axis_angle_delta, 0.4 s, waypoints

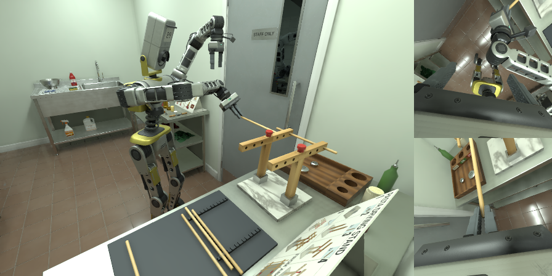R 551 75 251, 71 -10 -70, -52 -74 -42, 9. L 379 136 501, 0 0 -100, 0 -100 0, 110. Base. Camera 783 -926 602, -36 83 -44, 92 40 0

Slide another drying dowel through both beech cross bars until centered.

right position: -1.5 1.0 0.0; rotation: -0.47 -0.81 -0.35 0.4; gripper: 0.0
left position: 0.1 -0.1 0.0; rotation: 0.51 0.83 -0.23 0.1
base: 0.0 0.0 0.0
